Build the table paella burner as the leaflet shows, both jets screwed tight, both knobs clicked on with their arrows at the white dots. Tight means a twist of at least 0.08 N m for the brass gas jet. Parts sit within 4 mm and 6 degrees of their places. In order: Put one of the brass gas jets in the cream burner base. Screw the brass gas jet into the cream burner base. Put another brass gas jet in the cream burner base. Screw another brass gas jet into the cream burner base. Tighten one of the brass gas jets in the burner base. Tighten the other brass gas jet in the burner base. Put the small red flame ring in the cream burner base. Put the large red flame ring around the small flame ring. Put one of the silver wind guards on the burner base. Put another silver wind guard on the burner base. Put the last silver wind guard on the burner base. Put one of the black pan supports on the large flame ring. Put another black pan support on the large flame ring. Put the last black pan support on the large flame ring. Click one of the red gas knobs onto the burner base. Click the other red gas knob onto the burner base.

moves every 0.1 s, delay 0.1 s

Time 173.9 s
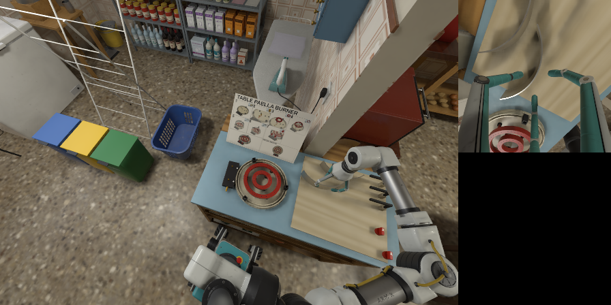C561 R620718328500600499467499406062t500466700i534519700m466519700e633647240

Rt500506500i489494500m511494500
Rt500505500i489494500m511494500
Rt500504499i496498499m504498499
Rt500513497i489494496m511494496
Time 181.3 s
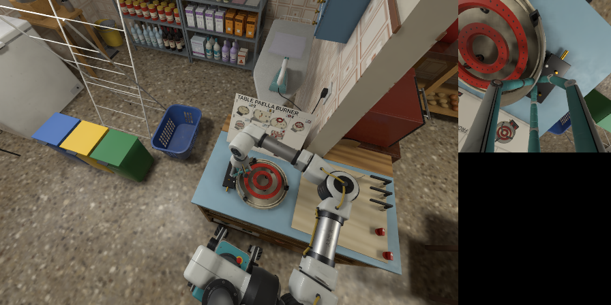C561 R512722346501600503404500526005t500494698i510504700m490503700e587643298

R498512500
R498508500
hold
R499502499
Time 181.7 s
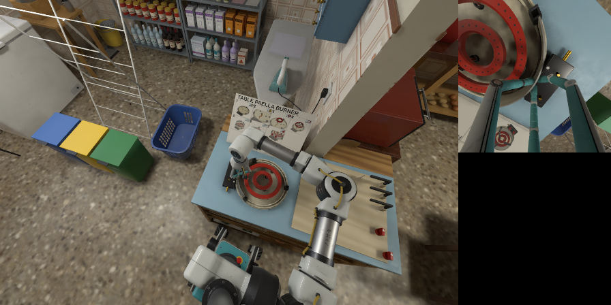C561 R512727346501600503404500526005t500494698i510504700m490503700e587646298

hold
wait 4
Rt500504499i500501500m500501500
Rt500499500i500500501m500500501
Ri501500500m499500500
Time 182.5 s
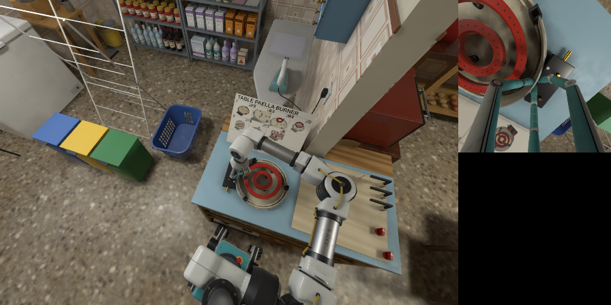C561 R513727346501600503404500526006t500494698i510505700m490505700e587646298

R499499500t500498500i502499500m498499500
R499494500t500498500i503500499m497500499
R499487499t500497500i503501500m497501500
R501477499500499500500t500491501i507504500m493505500
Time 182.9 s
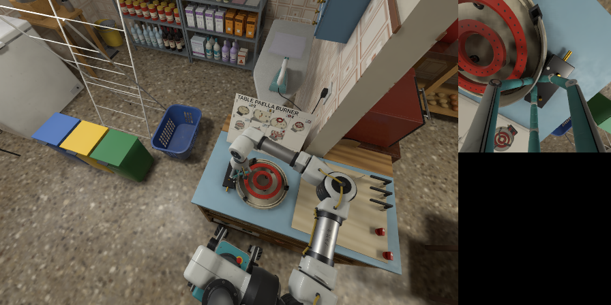C561 R513726346501600503404500526011t500491698i512505700m488505700e587646298

R506471498500498500500t500491501i505504500m495504499
R520473499500494500500t500493501
R537480498499489499500
R556488498499483499500m500501500
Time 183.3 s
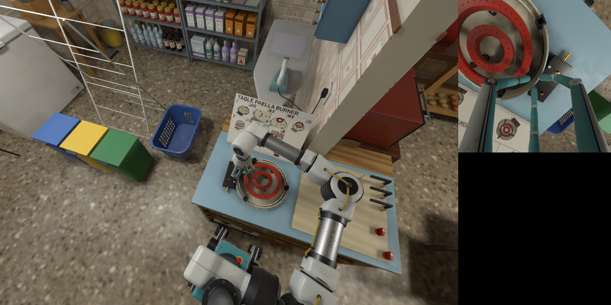C561 R516719345501600503403500523026t500482699i517509700m482509699e590642296

R570493497499479499500t500499500m501501500
R580496497499476500500
R585497496499475500500
R587498496499474499500
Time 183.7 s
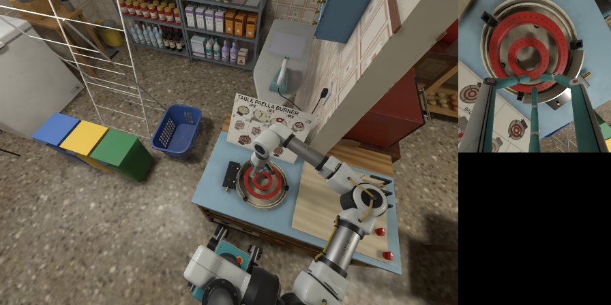C561 R538716345501600502400501500026t500481699i517510700m483510699e603641287

R587498496499474499500
R587497496499474499500
R587497496499474499500
R587497496499473499500
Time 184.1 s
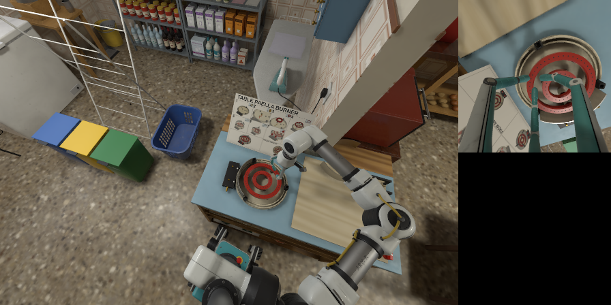C561 R566716343500600501404501472026t500481699i517510700m483510699e617643272

R587498496499473499500
R587498496499473499500e521500464
R587498497500474499500
R587497497500474499500
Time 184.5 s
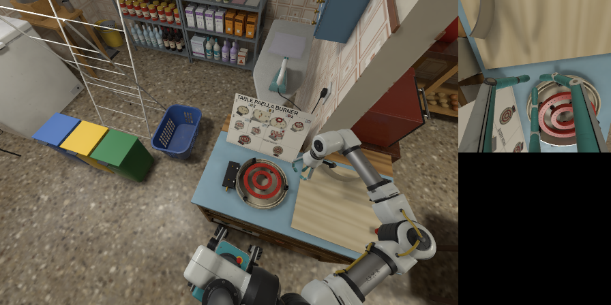C561 R594716342500600500416500445026t500481699i517510700m483510699e625644260

R587497497500474500500
R587497496500473500500
R586497496500474500500
R580500496500475499500
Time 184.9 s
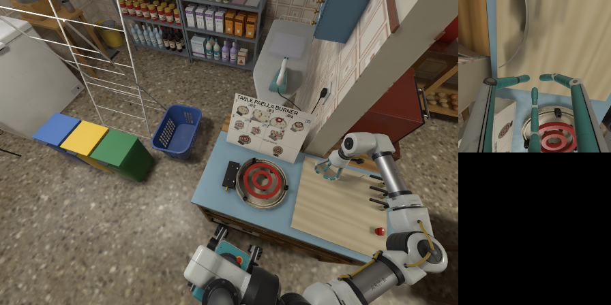C561 R622715341499600500436499424026t500481699i517510700m483510699e629644252

R572503496500478499500
R555507497500483499500
R538509497500488499500
R521507498
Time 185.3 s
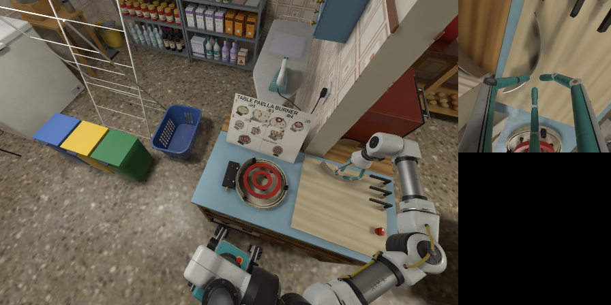C561 R644717340499600499455499411026t500481699i517510700m483510699e629646252

hold
R502500499500498499500
R499499500500499499500
R499499500
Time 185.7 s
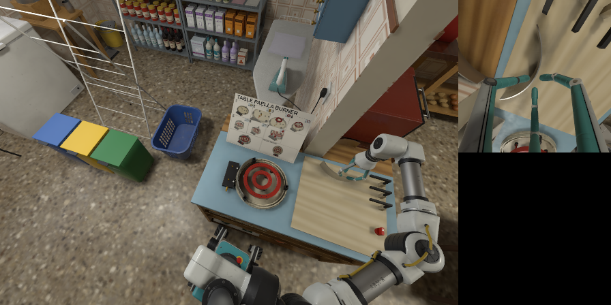C561 R648718339499600499459499409026t500481699i517510700m483510699e629646252

hold
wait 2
R498501499
R497504499501500499500
R498510499
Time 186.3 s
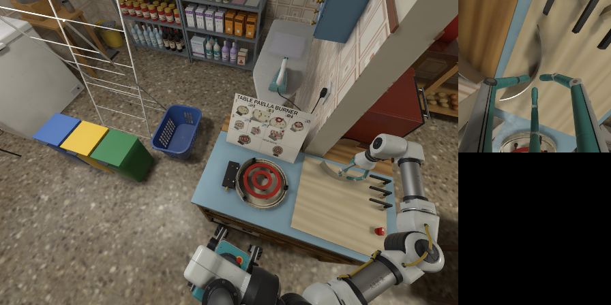C561 R648719340500600499459499409026t500481699i517510700m483510699e629646252

R498515499
R498519499
R498520499
R499516499
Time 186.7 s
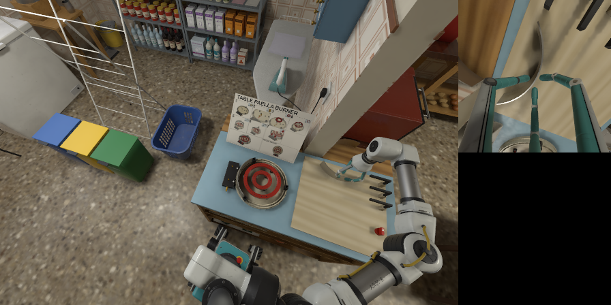C561 R648724340500600500459500409026t500481699i517510700m483510699e629648252

R499511499
R499506499
hold
hold
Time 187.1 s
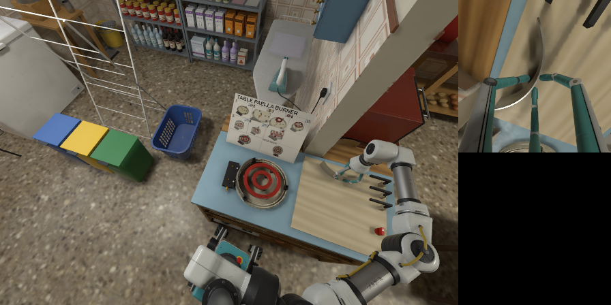C561 R648728339500600500459500409026t500481699i517510700m483510699e629651252

hold
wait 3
Rt500512498i492496500m507495500
hold
Rt500512497m506496500
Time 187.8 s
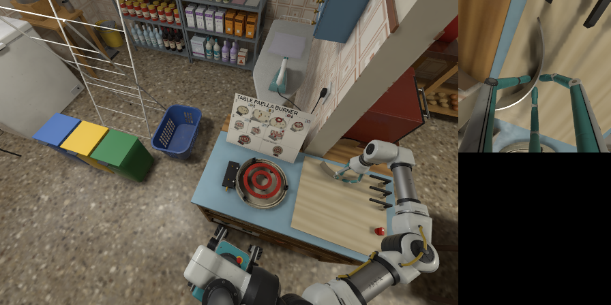C561 R648728339500600500459500409017t500487698i514508700m486508700e629651252

Rt500511497
Rt500511497
Rt500511498m502499500
Rt500511497i499497499m502497499
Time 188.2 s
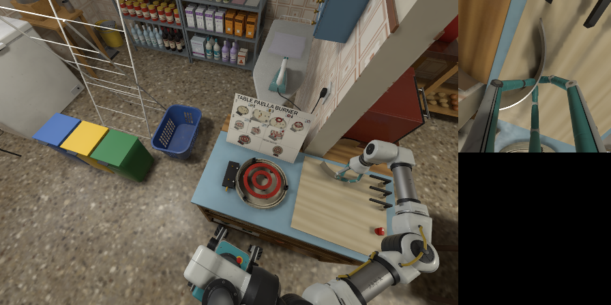C561 R648728339500600500459500409006t500497696i510508700m490508700e629651252

Rt500511497i499494499m503494499
Rt500510496i499490498m504491498
Ri498487497m504488497
Ri497486496m504486496
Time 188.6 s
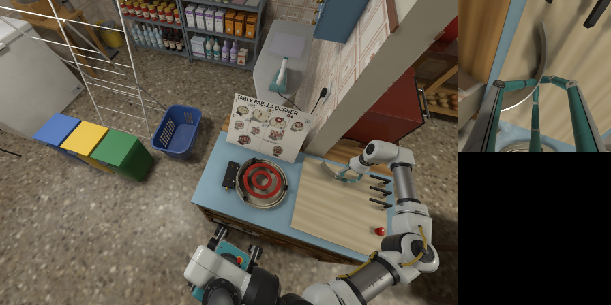C561 R648728340500600500459500409005t500499697i510508700m490508700e629651252

hold
hold
hold
R498494500
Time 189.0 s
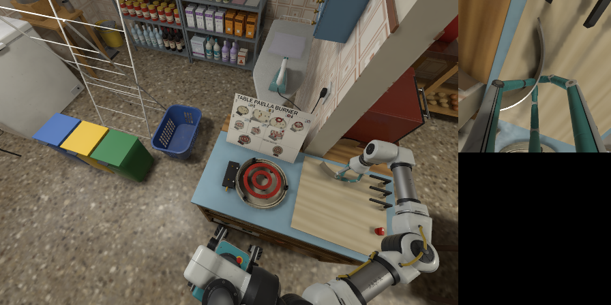C561 R648728339500600500459500409005t500497697i510506699m490506700e629651252

R498487500500499500500
R495476500500497500500
R490466500500493500500
R481463500500484500500
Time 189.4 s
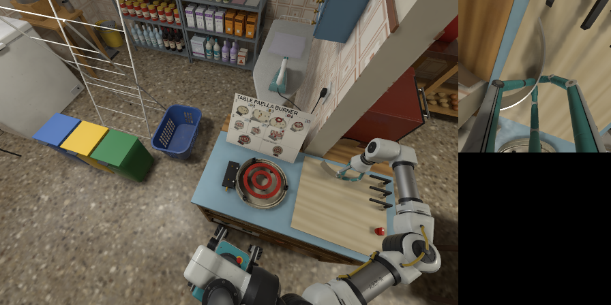C561 R648724340500600500461500408005t500496697i510505699m490506700e629650252

R471465500500475500500
R460470501500465500500
R452475502500458500500e499489501
R447477504500453500500e497489506
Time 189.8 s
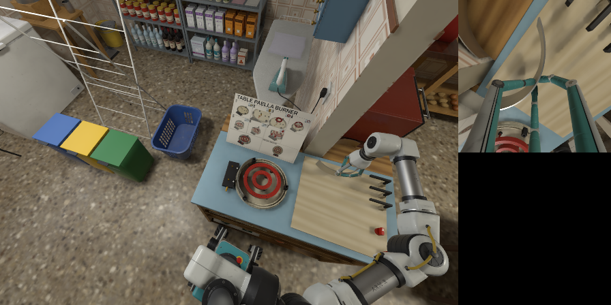C561 R639714340500600500488500401005t500496697i510505699m490506700e629645251

R444479505500451500500
R444479506500450500500
R445480507500450500500
R445480508499449500500
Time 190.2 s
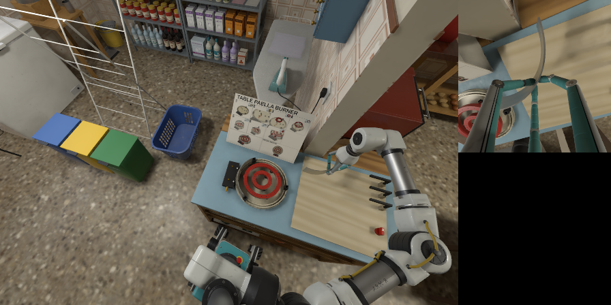C561 R622708342501600501541500409005t500496697i510505699m490506700e628642253

R445479510500449500500
R446479511500449500500
R447481511500450500500
R447487512500450500500
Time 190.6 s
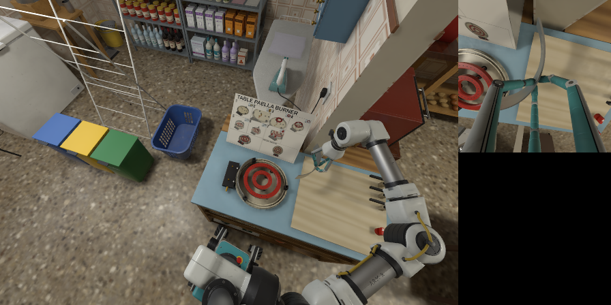C561 R605702346501600501583500445005t500496697i510505699m490506700e625639258

R447495514500450500500
R448507515500450500500e483501526
R448518516500449500500e482507527
R449528517500449500500
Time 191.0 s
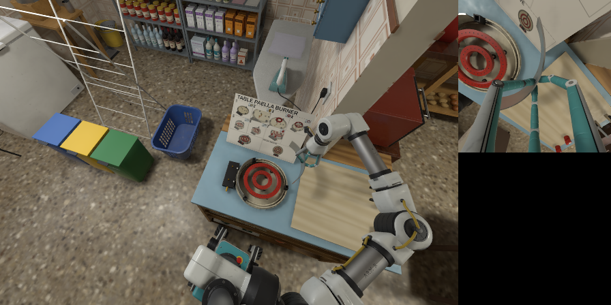C561 R589701351501600501600499497005t500496697i510505699m490506700e620638266

R450533518500450500500
R454533518500454500500
R459530516500460500500
R469523513501469500500
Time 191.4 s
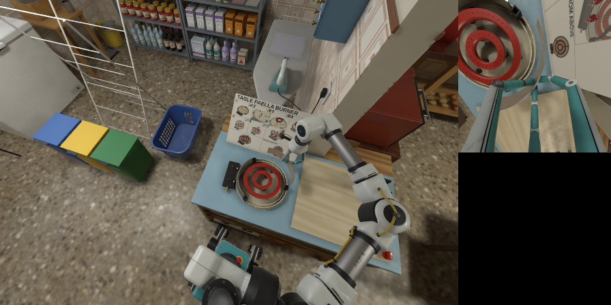C561 R574712357500600500587500549005t500496697i510505699m490506700e614642275

R478516509501478500500
R487508505
hold
hold
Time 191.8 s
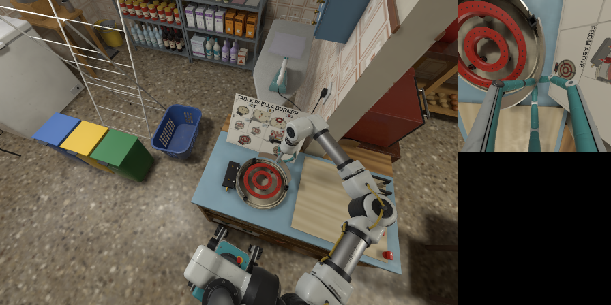C561 R568717360500600501573499568005t500496697i510505699m490506700e610646280

hold
R499499499
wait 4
R499499499
hold
hold
R498500499500499498500
R497502498500499497500
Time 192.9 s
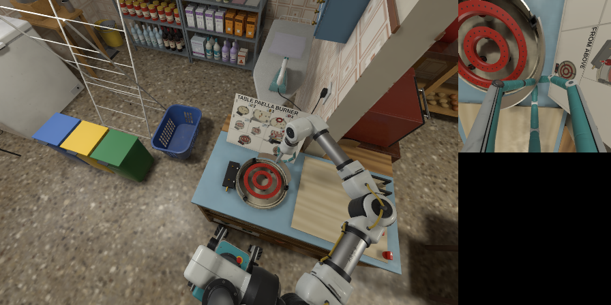C561 R568717360500600501573499568005t500496697i510505699m490506700e610646280

R496507498
R496511498500500497500
R498515499
R498517499
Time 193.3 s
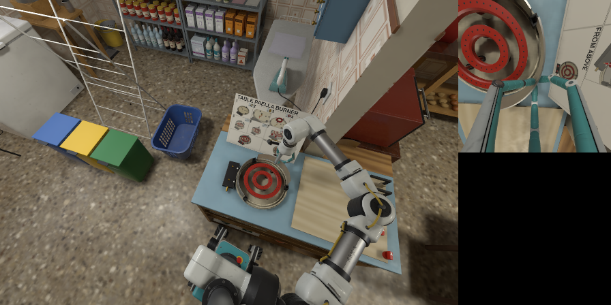C561 R567720359503600501572497569005t500496697i510505699m490506700e610646281

R499517499
R499516499
R499512499
R499509500
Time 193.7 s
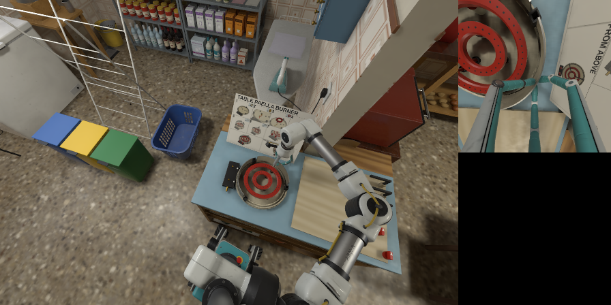C561 R567725359504600501572496569005t500496697i510505699m490506700e609649281

hold
hold
hold
hold
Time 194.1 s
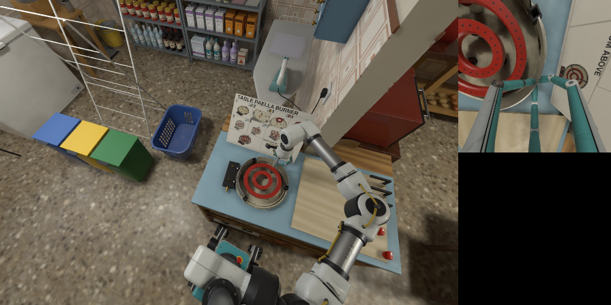C561 R567728359504600501572496569005t500496697i510505699m490506700e609650282

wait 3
Rt500506498i499500500m501500500
Rt500499500i500500501m500500501
Ri501500500m499500500
R499499499t500498500i502499499m498499499
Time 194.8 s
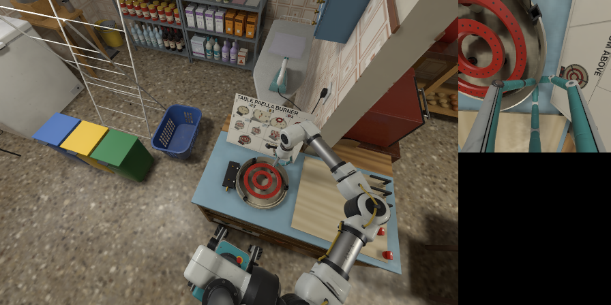C561 R567728359504600501572496569007t500496698i510507700m490507700e609650282

R498493499t500498500i503500499m497500499
R498484499t500498500i503501500m497501500
R498467499t500488501i507504500m493503500
R498454499m495503500
